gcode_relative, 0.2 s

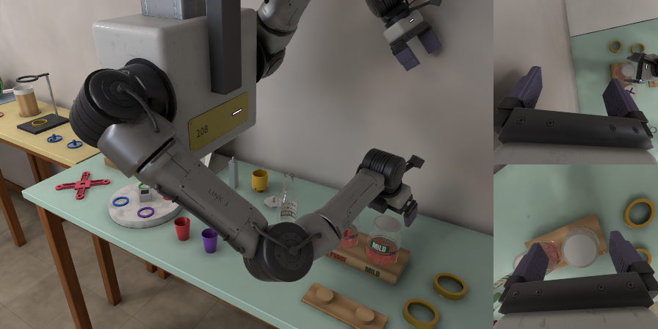R 417 253 175, 12 47 -87, 97 -26 -1, 94. L 381 469 509, 67 2 -75, -26 -93 -26, 94. Base. Camera 556 -615 749, -48 73 -48, 84 55 -1

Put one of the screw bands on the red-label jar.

T1 G91 G1 X-14.6 Y-12.5 Z35.2 A5.0 B-0.4 C6.4 S94.0
